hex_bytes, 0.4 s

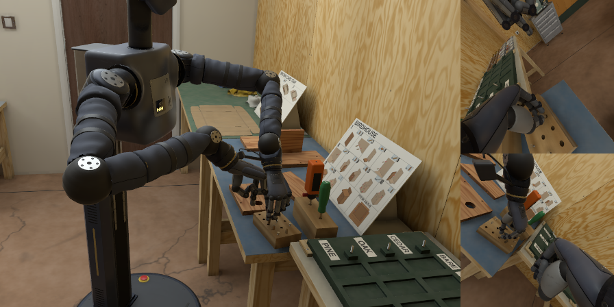R 92 534 936, 19 97 -15, 92 -12 36, 0, tips 21 44 80, 18 46 124, 6 44 74, -10 40 66, -23 38 59. L 161 651 1066, 0 100 0, -23 0 97, 0, tips 15 -39 124, 24 -55 125, 6 -54 125, -10 -41 63, -21 -39 57. Base. Camera 723, 2 39 92, 100 -6 0

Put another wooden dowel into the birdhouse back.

800800800800800800FFF8008008008008008008008008008008008008008008006B1A0075E8037FE63CFFF800800800800800800800800800800800800800800800800800800
